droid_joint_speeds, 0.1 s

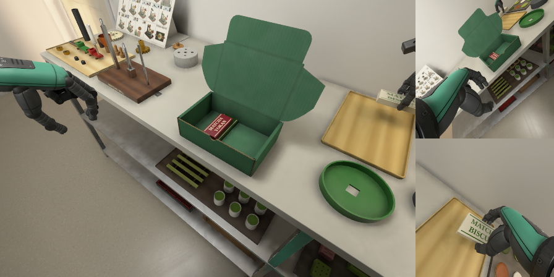R joints 60 47 -19 51 32 -68 21, 625 -592 933, 1 1 -100, 80 -60 0, 52, tips 15 12 124, 24 79 126, 6 80 126, -10 41 57, -22 41 52. L joints 22 55 10 126 86 -90 -14, 414 252 1045, 6 -6 -100, -64 76 -9, 40, tips 15 -20 124, 23 -74 125, 6 -74 125, -10 -40 66, -21 -39 59. Torso joints 253. Base. Head 0 41. Camera 134 0 1304, 67 0 -74, 0 -100 0

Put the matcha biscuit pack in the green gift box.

[-0.96, 0.52, 0.44, 1.43, 0.70, -0.40, -0.13, 0.61, 0.000, 0.000, 0.000, 0.000, 0.000, 0.000, 0.000, 0.000, 0.000, 0.004, 0.023, -0.010, -0.008, 0.017, -0.016, 0.01, 0.00, -0.01, -0.01, 0.00, 0.00, -0.01, 0.59, 0.000, 0.000, 0.000, 0.000, 0.000, 0.000, 0.000, 0.000, 0.000, 0.000, 0.000, 0.000, 0.000, 0.000, 0.000, 0.000, 0.000, 0.000, 0.00, 0.00, 0.00]
